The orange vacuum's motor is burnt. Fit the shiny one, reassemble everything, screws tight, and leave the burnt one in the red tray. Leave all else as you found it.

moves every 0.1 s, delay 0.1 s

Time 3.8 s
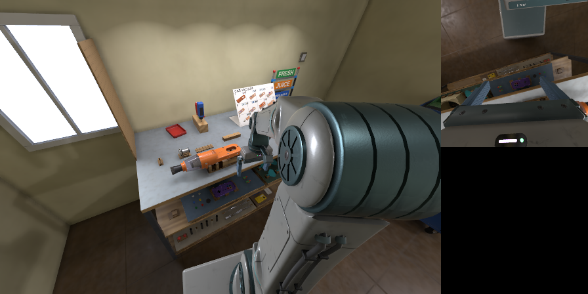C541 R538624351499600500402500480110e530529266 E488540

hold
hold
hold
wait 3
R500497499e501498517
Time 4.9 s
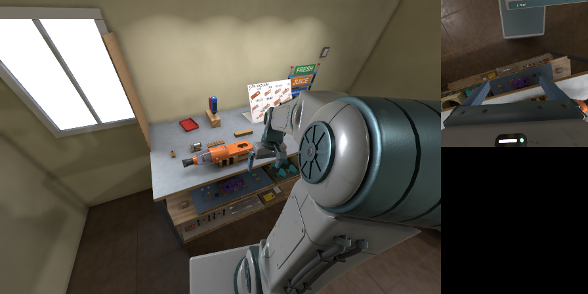C541 R542624350500600500401500483110e531529264 E490540

R500475498e500480515
R500477499e500480517
R500480499e499480518
R501480499e500480518
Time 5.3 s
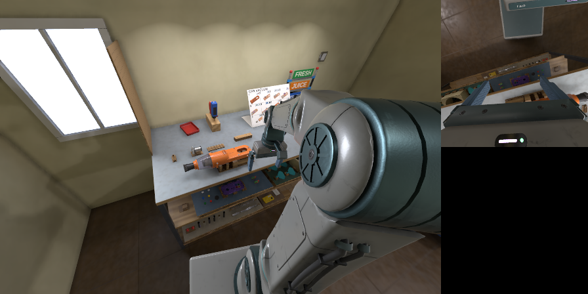C541 R542622350500600501401500483110e531529264 E490540

R500480498e501480518
R500479498e501480518
R500479498e500480518
R500479499e500480518
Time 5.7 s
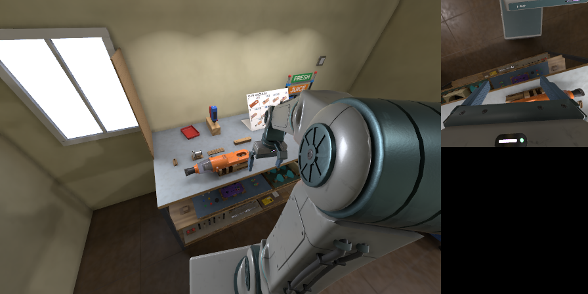C541 R542622349500600500401500483110e531528263 E490540

R500480499e501480519
R500481499e501480519
R500481498e500480519
R500480498e499480519
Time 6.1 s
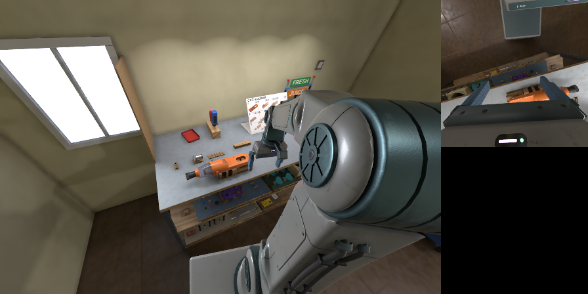C541 R542622349500600500401500483110e531528263 E490540

R500479498e499480519
R500481499e501480520
R500485499e502480522
R500491498e501486522
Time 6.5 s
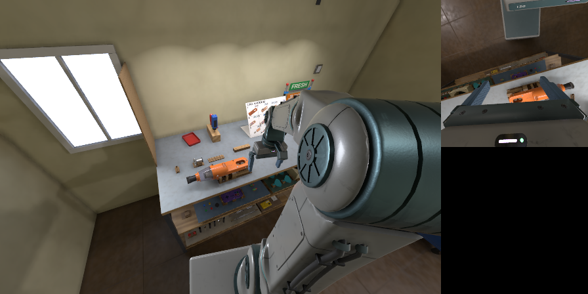C541 R542623349499600501401500483110e531528263 E490540

hold
hold
R500499499
hold
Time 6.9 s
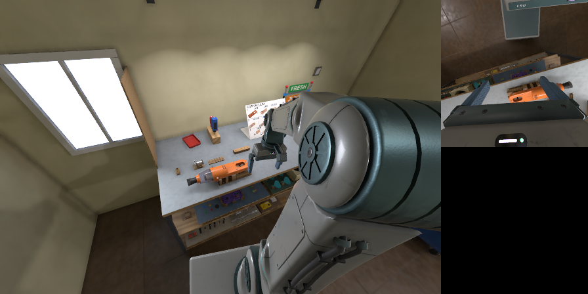C541 R542624349500600500401500483110e531529264 E490540

hold
B500500499
B500500494
B500500484
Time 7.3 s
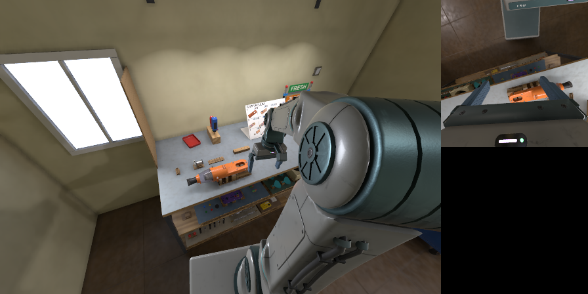C541 R542624349500600500401500483110e531529264 E490540

B500500472
R501500498 B500500461
B500500452
R501500498 B500500444
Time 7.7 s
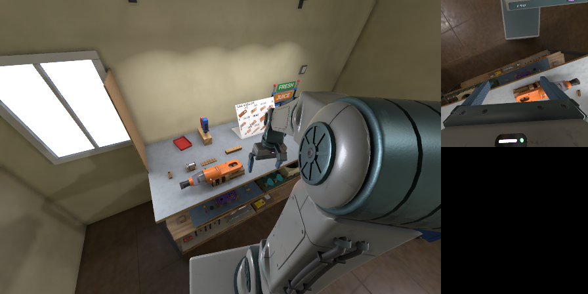C541 R542624349500600500401500483110e531529263 E490540

B500500437
B500500431
B499500427
B500500422
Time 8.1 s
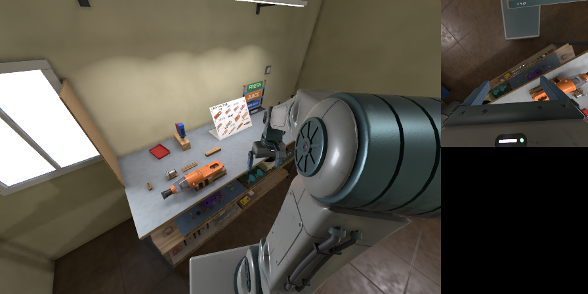C540 R542623354500600501401500483110e531529274 E490540

R502504504 B500500411
B500500411
B499500418
B500500422
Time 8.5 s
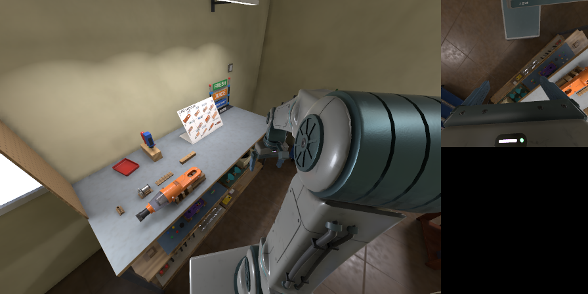C541 R546624353499600501401499483110e534529271 E490540

B501500426
B501500431
B500500437
B500499445
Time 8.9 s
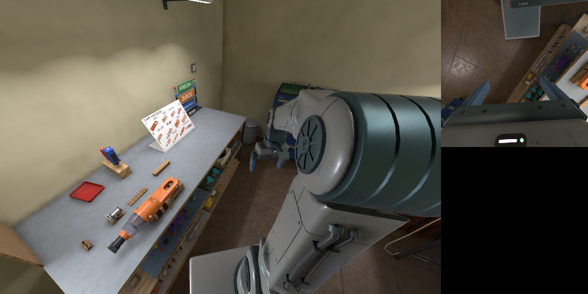C541 R545624351499600500401500483110e534529268 E490540

B500499454
B500499464
R498500497 B500499474
B500499485
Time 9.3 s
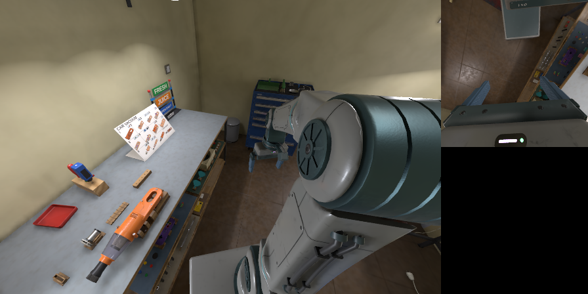C541 R543624349499600500401499483110e531529264 E490540

B501499495
B506499500
B515499501
B526499502
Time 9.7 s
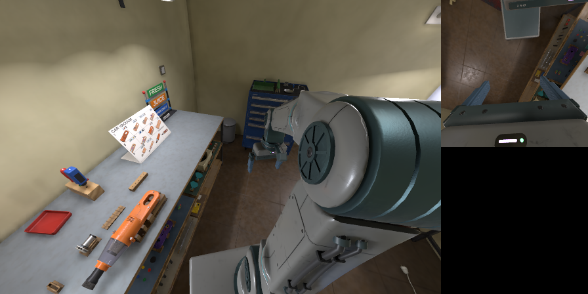C541 R544623351500600501402500483110e535529268 E490540

B536500504
R511505510 B545500506
B552500504
B559500502
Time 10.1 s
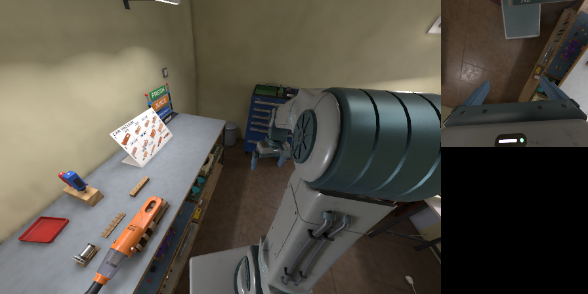C540 R549623356500600501401500483110e539529278 E490540

B563500502
B566500502
B568500502
B569500502
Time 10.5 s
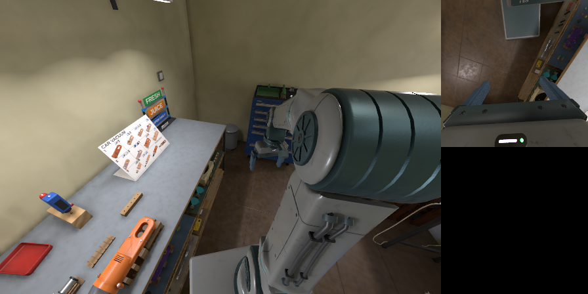C540 R542624355498600501401499483110e527529276 E490540

B568501503
B565501503
B561501501
B555500499
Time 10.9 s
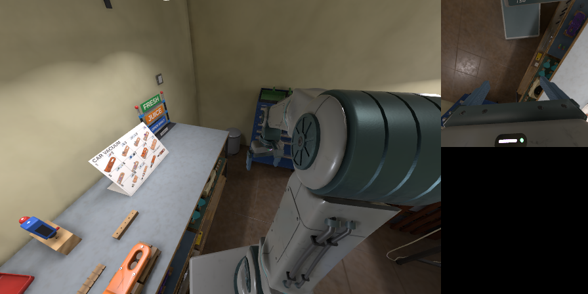C541 R541624355499600501401500483110e529528275 E490540

B548501500
B540501500
B532501500
B522500498
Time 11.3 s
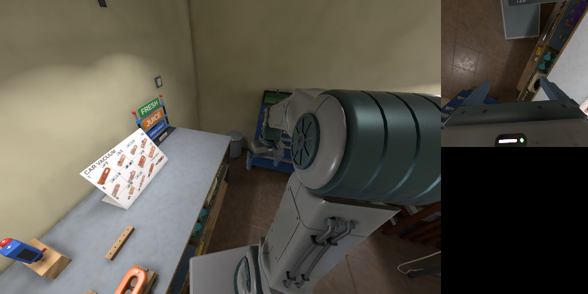C541 R541624355500600500401500483110e530528274 E490540

B511500498
B503500500
B500500507
B499500517
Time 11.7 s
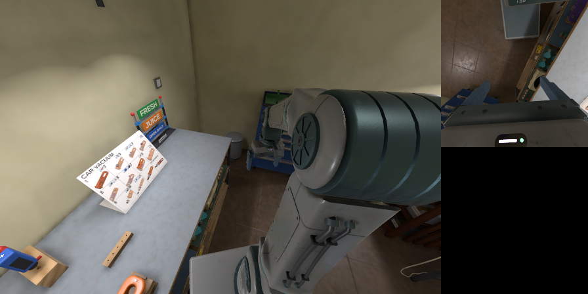C541 R541623355500600501401500483110e530528275 E490540

B500500528
B500500536
R499500500 B500500544
B500500552
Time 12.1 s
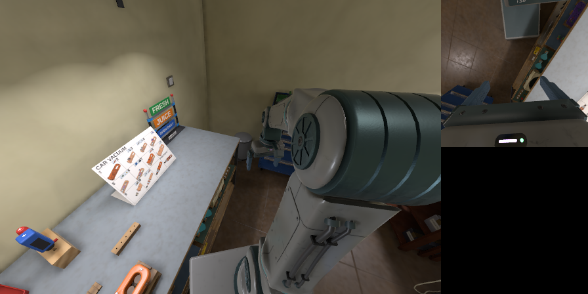C541 R541624355499600501401500483110e530528275 E490540

B500500559
B500500565
B500500570
B500500575
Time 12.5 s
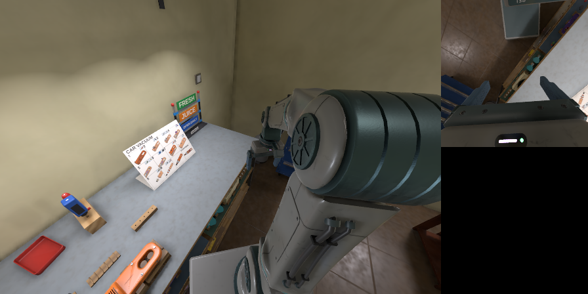C541 R541624355500600501401500483110e531528275 E490540

R499500500 B500500579
B500500582
B500500584
B501500584
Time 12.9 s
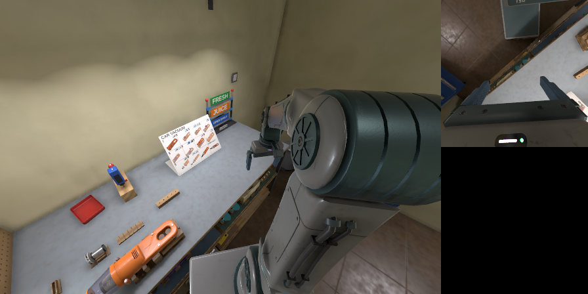C541 R541624355500600501401500483110e530528275 E490540

B501500583
B500500581
B500500579
B500500576
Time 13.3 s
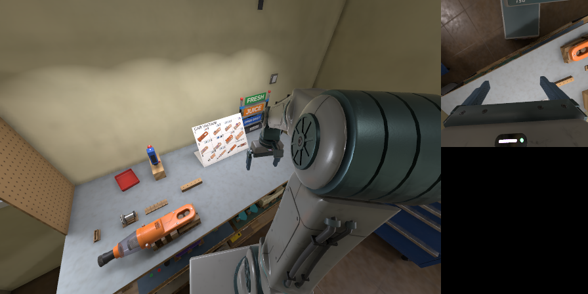C541 R541624355500600501401500483110e530528275 E490540

B500500571
B500500565
B500500558
R501500500 B500500550
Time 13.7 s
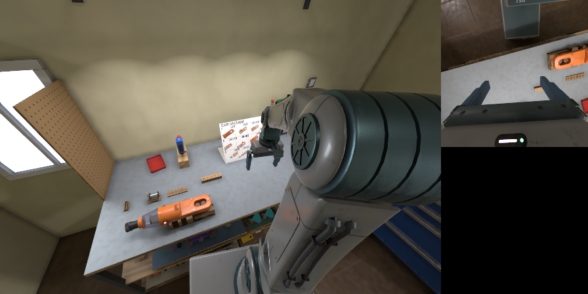C541 R541624355500600501401500483110e530528275 E490540

B500500542
B500500534
B500500526
B500500517
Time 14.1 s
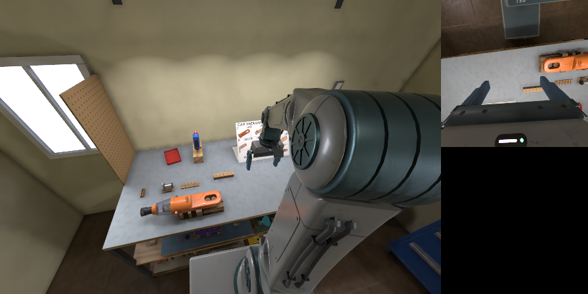C541 R541624355500600501401500483110e530528275 E490540

R501500500 B500500508
hold
B502500499
B503500499
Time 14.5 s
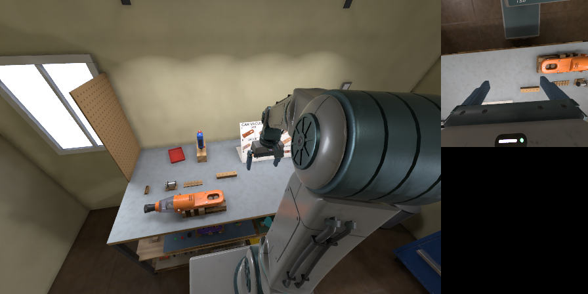C541 R541623355500600501401500483110e530528275 E490540

B504500499
B505500499
B506500500
B506500500
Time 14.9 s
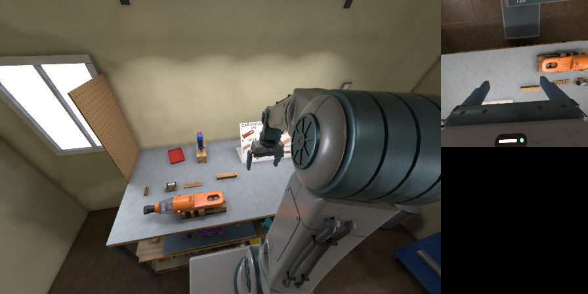C541 R541624355500600501401500483110e530528275 E490540

B507500500
B509500500
B510500500
B510500500
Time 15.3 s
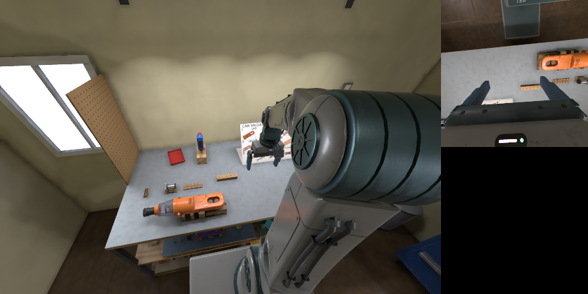C541 R541624355500600501401500483110e530528275 E490540

B510500500
B510500500
B510500500
B511500499
